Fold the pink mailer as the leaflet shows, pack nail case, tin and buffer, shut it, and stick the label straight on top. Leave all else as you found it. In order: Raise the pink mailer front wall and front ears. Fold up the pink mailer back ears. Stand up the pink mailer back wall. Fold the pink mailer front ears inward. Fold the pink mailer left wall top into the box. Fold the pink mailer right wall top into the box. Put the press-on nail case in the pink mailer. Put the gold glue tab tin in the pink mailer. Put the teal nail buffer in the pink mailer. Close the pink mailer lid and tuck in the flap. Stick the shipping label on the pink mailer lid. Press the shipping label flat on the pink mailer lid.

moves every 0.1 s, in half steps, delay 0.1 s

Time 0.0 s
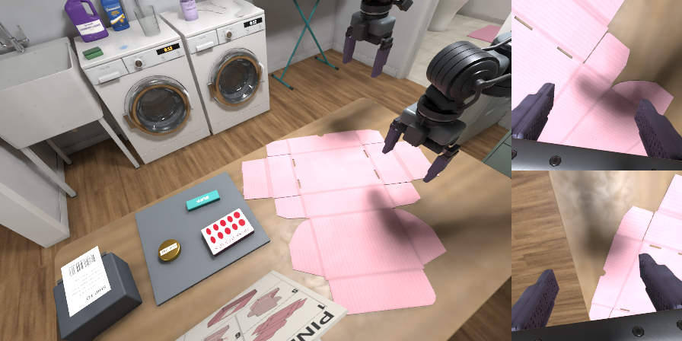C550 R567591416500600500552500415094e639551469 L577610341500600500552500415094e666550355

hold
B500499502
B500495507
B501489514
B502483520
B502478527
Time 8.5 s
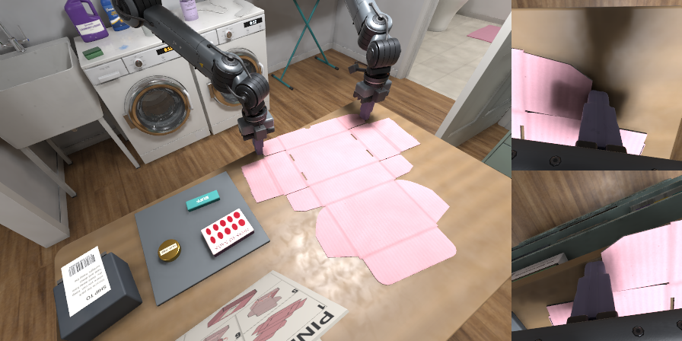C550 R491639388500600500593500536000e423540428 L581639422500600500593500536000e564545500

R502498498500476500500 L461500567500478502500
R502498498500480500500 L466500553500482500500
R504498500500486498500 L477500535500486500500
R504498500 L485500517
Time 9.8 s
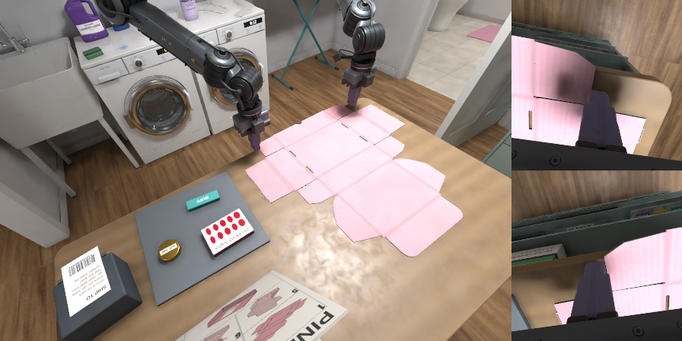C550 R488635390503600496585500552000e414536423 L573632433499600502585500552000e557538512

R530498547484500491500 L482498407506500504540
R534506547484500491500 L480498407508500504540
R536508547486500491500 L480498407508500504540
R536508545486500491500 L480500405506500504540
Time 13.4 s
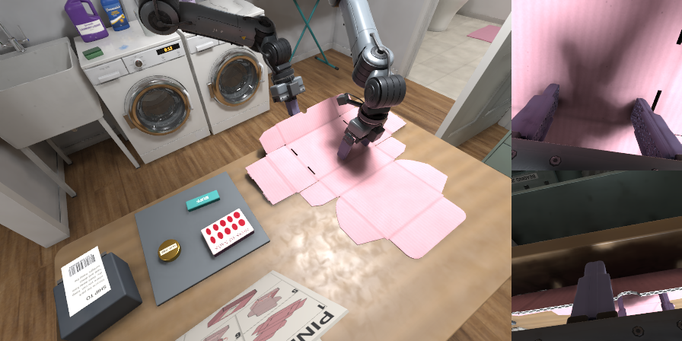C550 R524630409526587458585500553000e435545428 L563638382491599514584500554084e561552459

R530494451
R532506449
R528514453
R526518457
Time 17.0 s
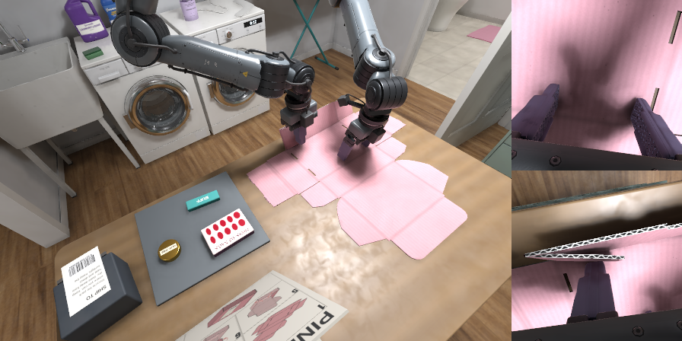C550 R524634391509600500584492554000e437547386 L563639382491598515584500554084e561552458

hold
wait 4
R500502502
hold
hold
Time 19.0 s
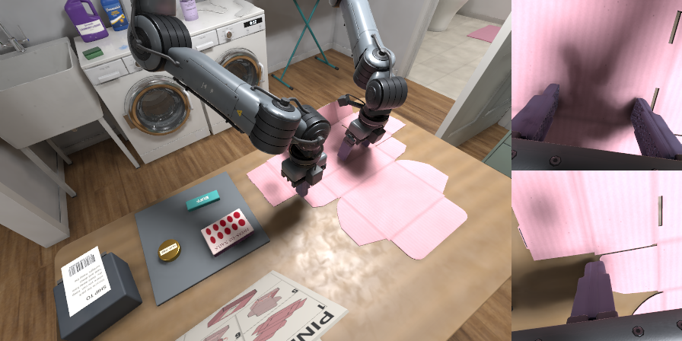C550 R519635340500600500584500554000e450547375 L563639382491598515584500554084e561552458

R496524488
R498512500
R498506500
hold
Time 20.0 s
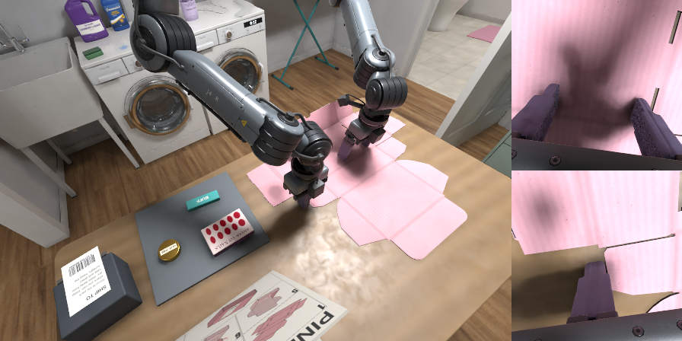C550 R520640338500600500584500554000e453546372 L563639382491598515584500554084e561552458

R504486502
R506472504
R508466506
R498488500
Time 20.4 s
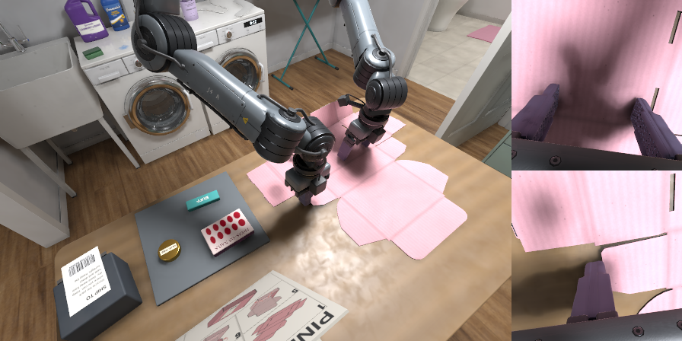C550 R521636338500600500584501554000e453546372 L563639382491598515584500554084e561552458

R490516494
R490528494
R496524498
R504512504502500498500
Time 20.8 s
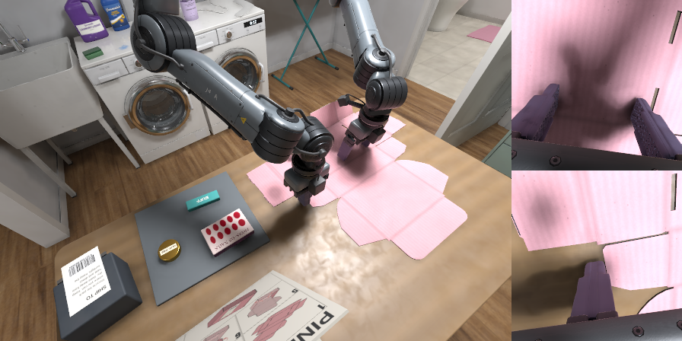C550 R520638337500600500584500554000e453546372 L563639382491598515584500554084e561552458

R508498506502500496500
R508486504504500490500
R510480506509500484500
R512474506513500480500
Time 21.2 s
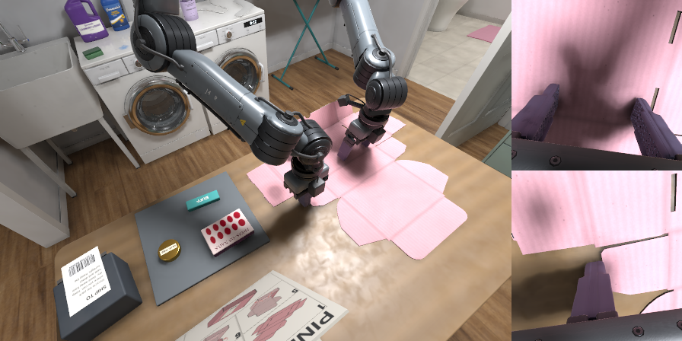C550 R521638338503600502584496554000e452546372 L563639382491598515584500554084e561552458

R516472511515500479500
R520472513515500477500
R523474515515500475500e490498500
R527476519513500478500
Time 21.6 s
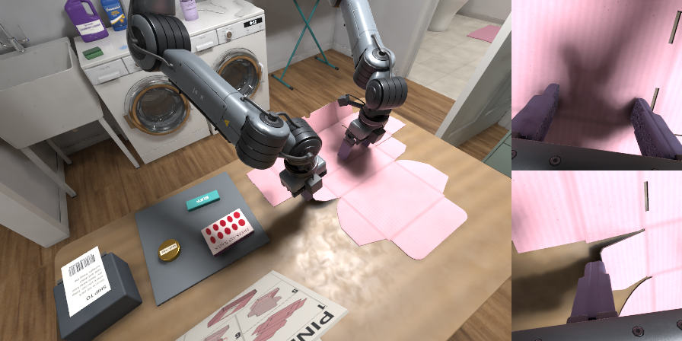C550 R522632339518598512582479553000e450546373 L563639382491598515584500554084e561552458

R533480521509500484500
R535488523504500492500
R535490523
R543494528498500504500
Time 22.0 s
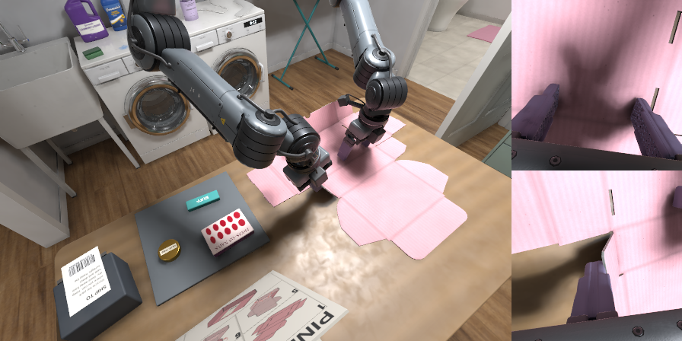C550 R529628343528594518579466551000e450546374 L563639382491598515584500554084e561552458

R547500530494500510500
R547510530494500510500
R543520530496500508500
R533532523
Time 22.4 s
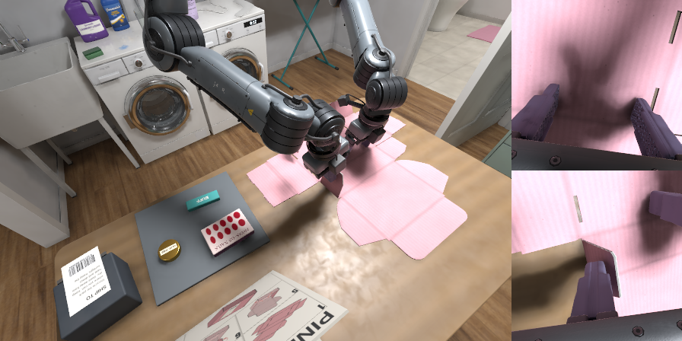C550 R539628350524596515580472552000e457548376 L563639382491598515584500554084e561552458

R525540517
R514536509
R504530504
R498522500
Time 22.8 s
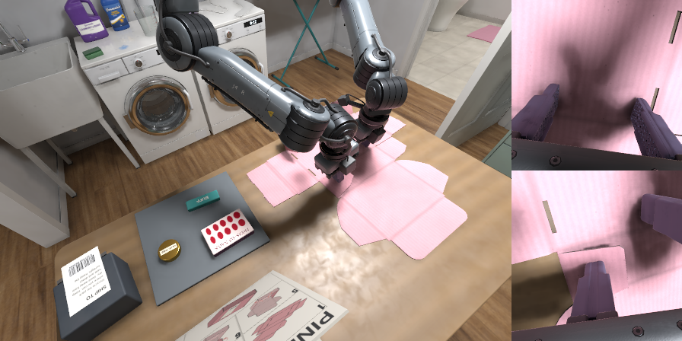C550 R545636354522597515581474553000e463548377 L563639382491598515584500554084e561552458

R496518500
hold
hold
L514484507496502498460
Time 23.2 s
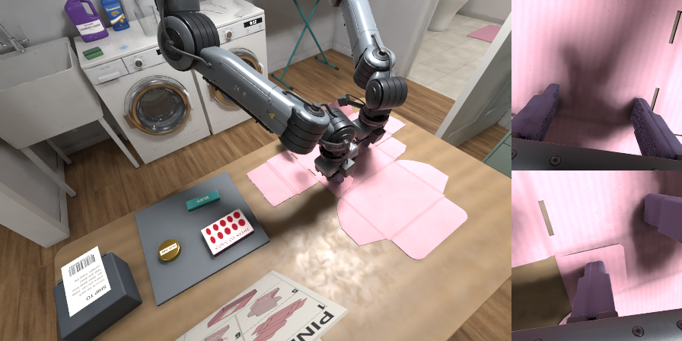C550 R546638354522596515581473553000e464548377 L563639382491598515584500554084e561552458

L534456511490502494460
L561458516488500492460
L581482521488500494500
L593496524490500494460
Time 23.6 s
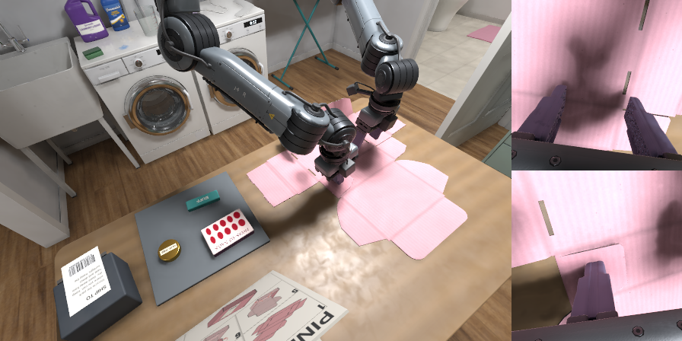C550 R546638354522596515581473553000e464548377 L573632384495600508585500553062e564553465

L593498524490498494460
L593498522490498494460
L589504523494500496460
L575524519498500498460
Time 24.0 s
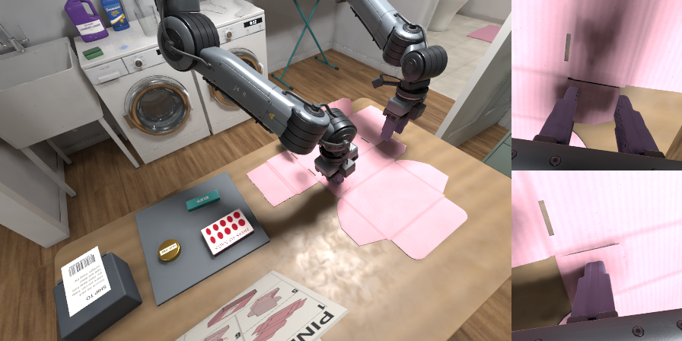C550 R546638354522596515581473553000e464548377 L594632389499600501584500554042e566552471

L558544514500498498465
L532538507
L510522502500500500500
L500512500
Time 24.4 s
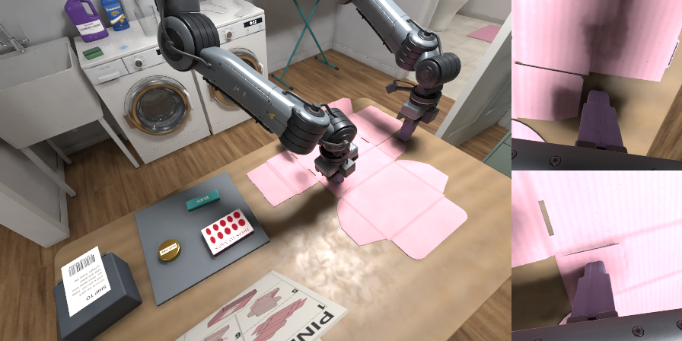C550 R546638354522596515581473553000e464548377 L604639392500600500584500555000e568553469

L500508502
hold
hold
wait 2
L500504500e510502504
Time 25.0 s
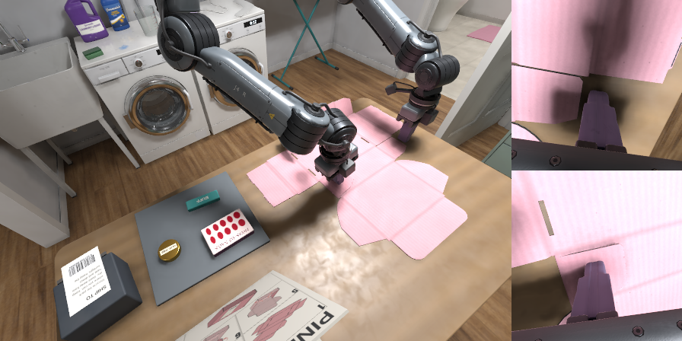C550 R546638354522596515581473553000e464548377 L604640392500600500584500555000e568553468

Le522500509
Le530498507
Le532498507
Le534498505
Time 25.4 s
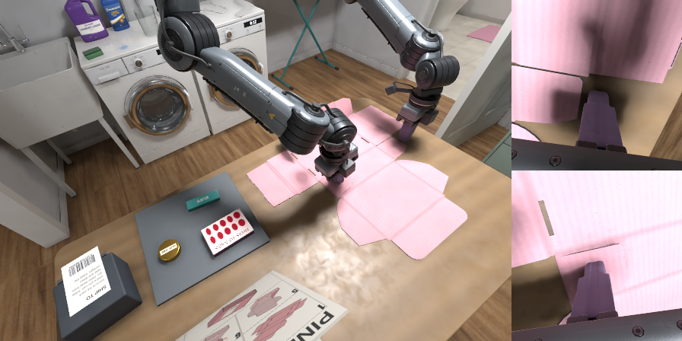C550 R546638354522596515581473553000e464548377 L604640392500600500584500554000e572553470

L498504500e530496503
L494502496
L488502492
L484500489
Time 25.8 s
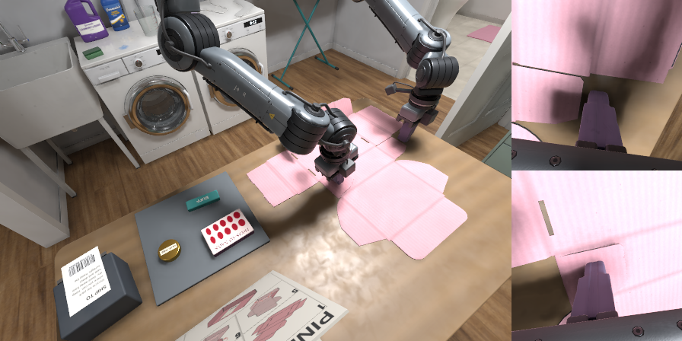C550 R546638354522596515581473553000e464548377 L604640391500600500584500555000e577552470

L484498491
L492492496
L494482498
L492468496
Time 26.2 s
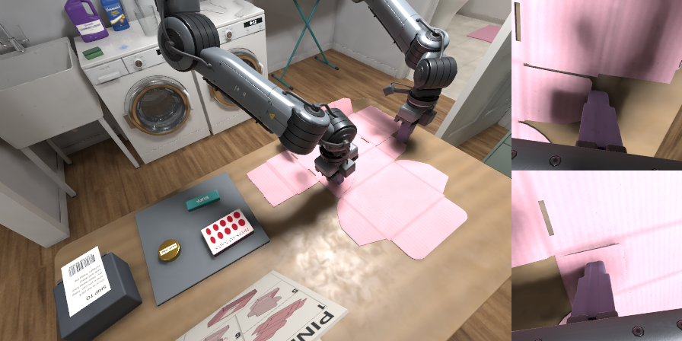C550 R546638354522596515581473553000e464548377 L602639390500600501584499555000e577552470

L494472496
L504500502
L510522506
L506526504
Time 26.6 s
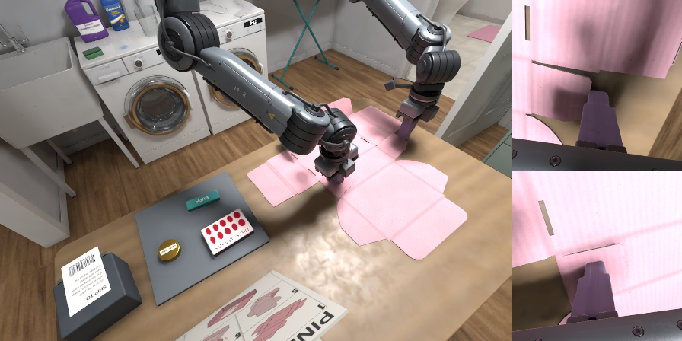C550 R546638354522596515581473553000e464548377 L602636390500600501584500554000e575552470

L498522500498500500500
L492508496498500502500
L490494496496500506500
L490484494494500510500
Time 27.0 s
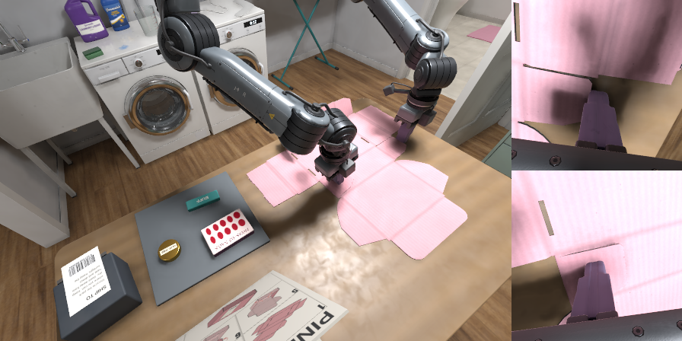C550 R546638354522596515581473553000e464548377 L602639390499600500584501555000e577552470

L490478492489500516500
L486474489485500521500
L482474487485500523500
L479474485485500523500
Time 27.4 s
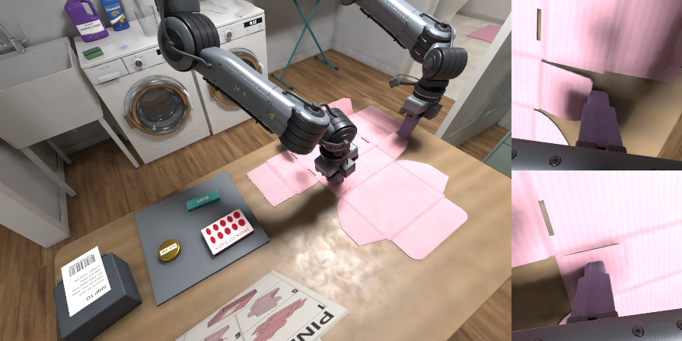C550 R546638354522596515581473553000e463548377 L601634389486599491583516554000e568553467

L475476485485500521500
L471480483487500518500
L465484479492500512500
R496516500 L467488479496500506500e492498492
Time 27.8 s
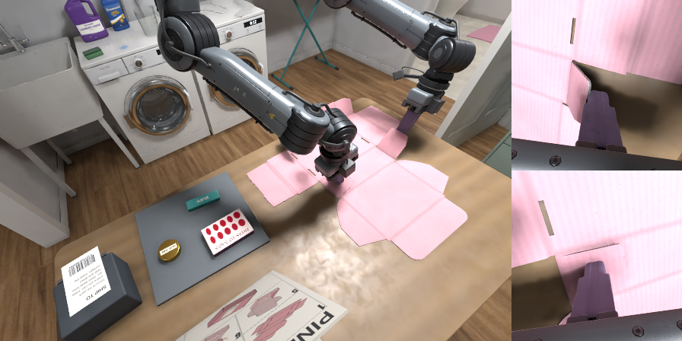C550 R546638354522596515581473552000e464548377 L596629386473595483579532552000e558552457

L463492477500500500500e506502510
L457496472504500494500
L451502468506500492500
L451514468504500492500
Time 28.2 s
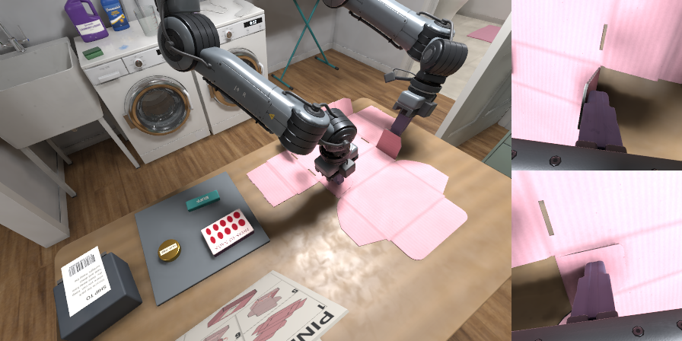C550 R546638354522596515581473552000e464548377 L587627380474595484580530552000e557552459

L457526472504500492500
L467536481
L476538487
L488534494
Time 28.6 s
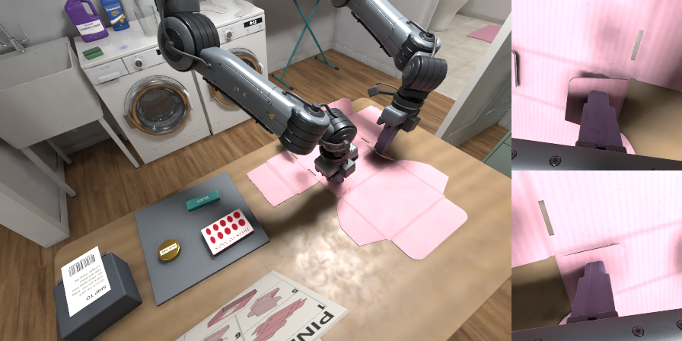C550 R546638354522596515581473552000e464548377 L578634375479597487581525553000e563553461

L496528498
L500520500
L500516500
hold
hold
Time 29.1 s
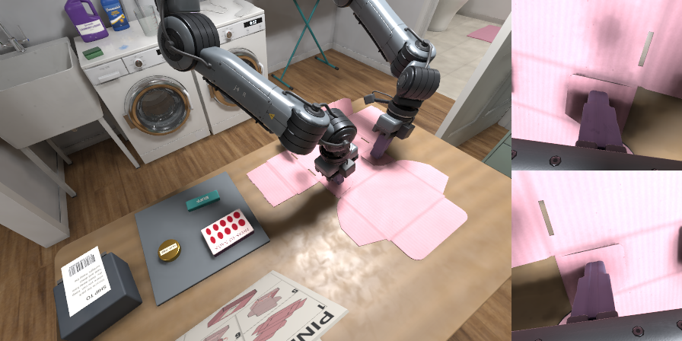C550 R546638354522596515581473553000e464548377 L577638374478597486581526552000e565552460

R486478493496500506500
R476438487492500512500
R471412481489500518500
R473412481487500520540 L504510502500500500540
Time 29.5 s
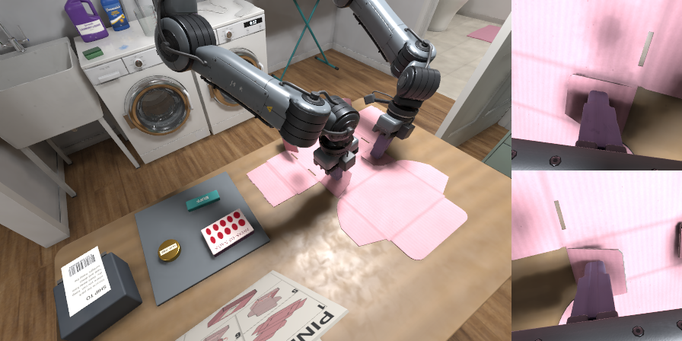C550 R542629352516598511582480553000e462548377 L577638374478597486581526552000e565553460

R500428494492500512540 L516480507506500496540
R534450513496500506540 L532446511512502492540
R561474526498502506540e565498520 L546422512520502489540
R573498533496502508540e559496522 L552422510529502485540
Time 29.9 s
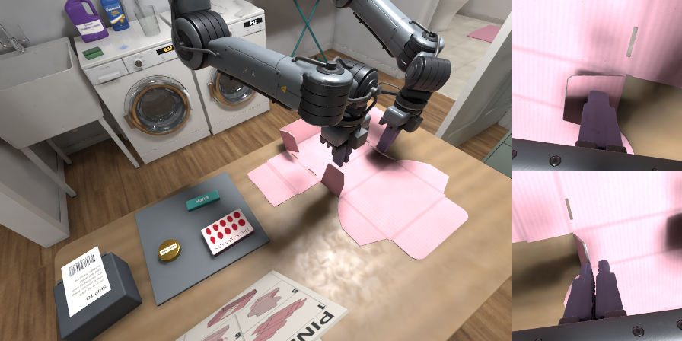C550 R545615353509599505584490554014e469549381 L582630376482598493582519553005e564553460

R561532530496502508540e532492495 L536440495531502487536
R539562520496502508540 L515462485528502491500
R516580505494502508540 L500502488516500495500
R504582500496502506529 L498538502
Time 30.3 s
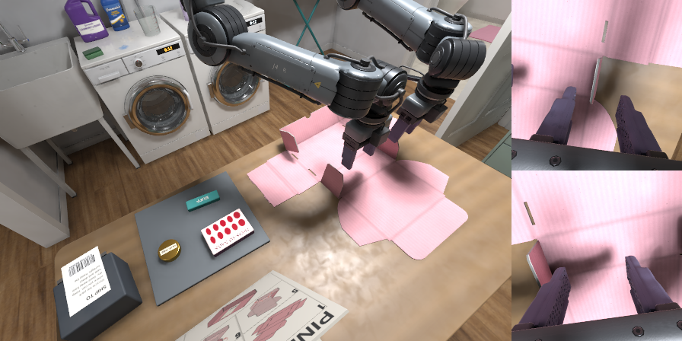C550 R557624358502600502585497553072e478547380 L588619374490599513584501554048e566552451

R498552502 L496548512502500500500
R498516498498500500500 L496534506
R498502496 L498516500
L500506500
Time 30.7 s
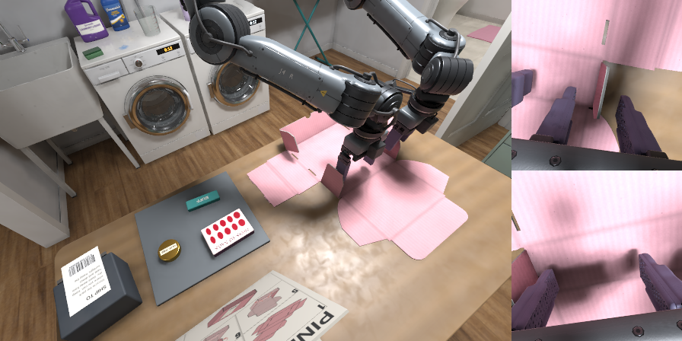C550 R557633358500600500585500552094e480545376 L587627376490598515584500555048e570551450

hold
L500500500500500500460
L500500500500500500460
L500502500500500500460
hold
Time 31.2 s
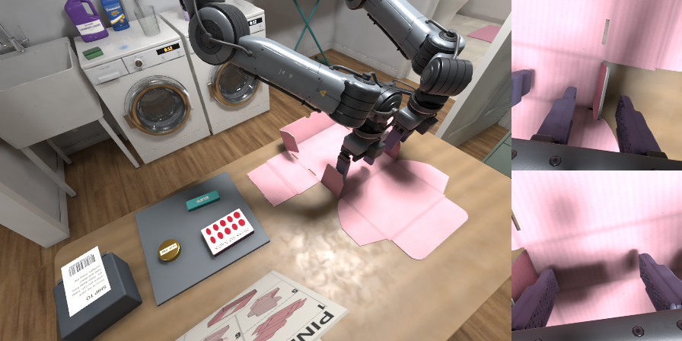C550 R557633358500600500585500552094e480545376 L587628376490598515584500555039e571551450

L500500500500500500468
hold
L500500500
hold
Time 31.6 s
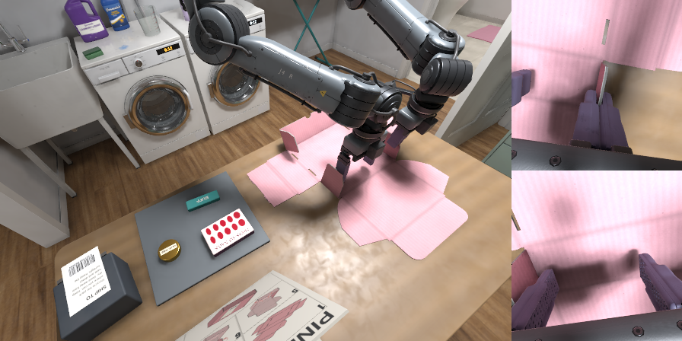C550 R557633358500600500585500552094e480545376 L587628376490598515584500555003e571551450

hold
L500498500
L502496496
L515496477
L528498455500502500500
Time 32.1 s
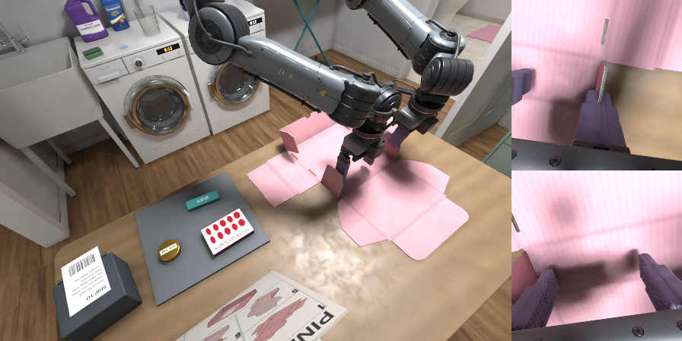C550 R557633358500600500585500552094e480545376 L587627375490598515584500554002e571551450

L534498443
L534500445
L532500447500502500500
L532498447
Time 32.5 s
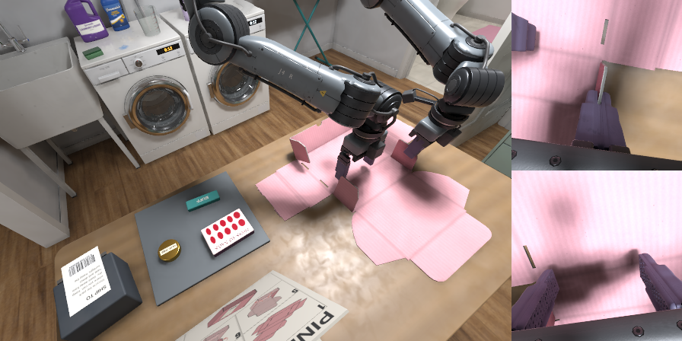C550 R557633358500600500585500552094e480545376 L594627365490598515584500554002e577548438

L534498447
L532500449498502498500
L519498469
hold
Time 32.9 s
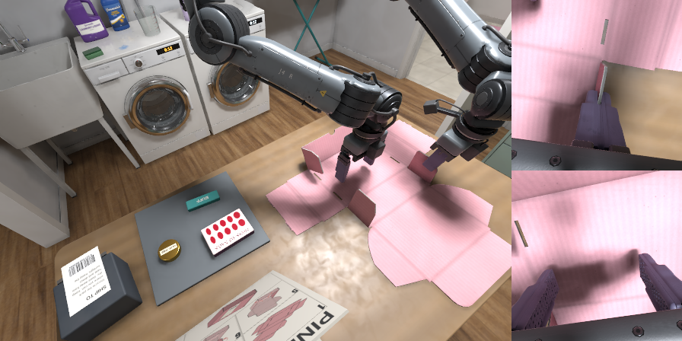C550 R557633358500600500585500552094e480545376 L602627352491598515586500552002e585540425

hold
L500502502
R500504500 L502500500500500500505
R502520500 L502502498
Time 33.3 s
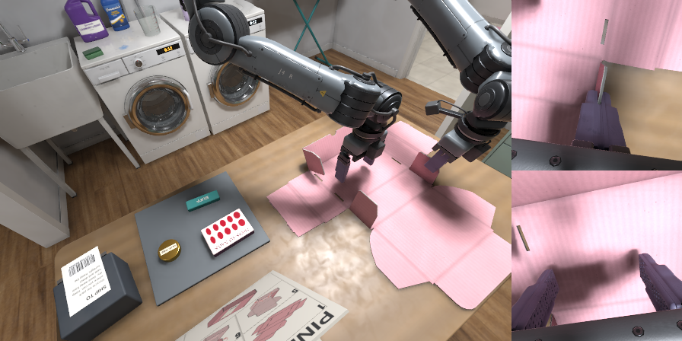C550 R557633358500600500585500552094e480545376 L602627352491599515585500552002e586540424

R502536500 L502504498
R502534500 L502504498
R502524500
R502518500 L498496504498500500500
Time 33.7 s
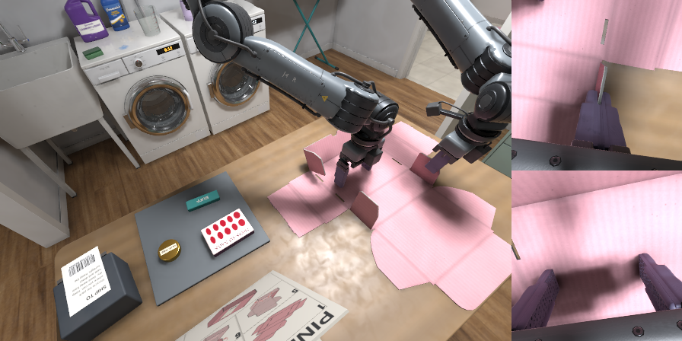C550 R557639358500600500585500552093e482545375 L602627351491598515585500552002e586539423

R500522500 L494492512496500498500
L487488520494500498500
L485486527494500498500
L481488533492500496505
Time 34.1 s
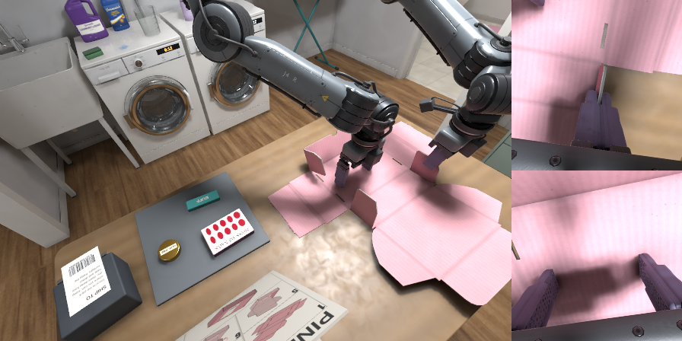C550 R557639358500600500585500552093e482544375 L601626353494599510585500552003e584543429

L476490539488500494500
L476494541482500489500
L476500541476502487500
L474506541475502485500e530510599
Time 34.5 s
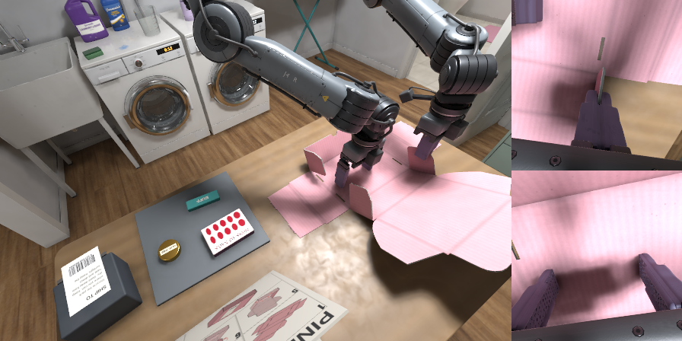C550 R557639358500600501585500553093e482544375 L597623360504600494585500553003e581550447

L472512541475502483500
L472518539475502485500
L472524541475502485500
L472530539476502487500
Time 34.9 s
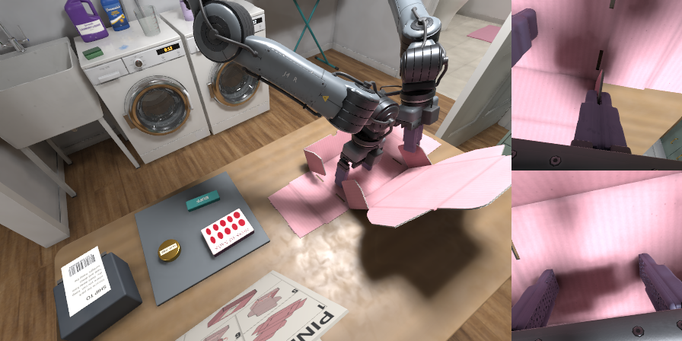C550 R557639358500600501585500553093e482544375 L593624366519594471585500553003e593549467

L475534535480504489500
L481534529486504493500
R498520500498502500495 L485530521494502498500
R498506502 L489522514
